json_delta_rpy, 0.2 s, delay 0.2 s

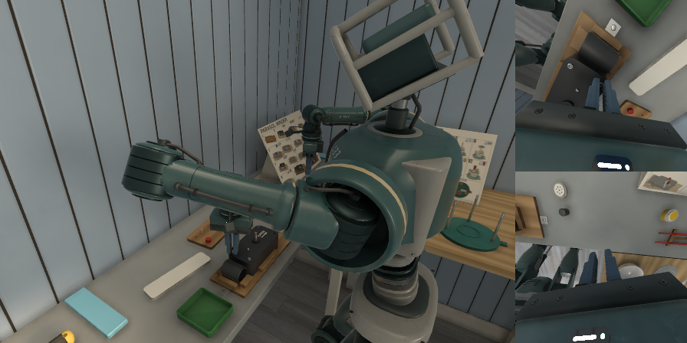R 327 -315 1028, 0 0 -100, 34 -94 0, 15. L 372 98 927, 0 0 -100, 93 37 0, 8. Base. Camera -48 632 1494, 48 -76 -43, -84 -54 1

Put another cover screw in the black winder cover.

{"left": {"grip": 0.21}}
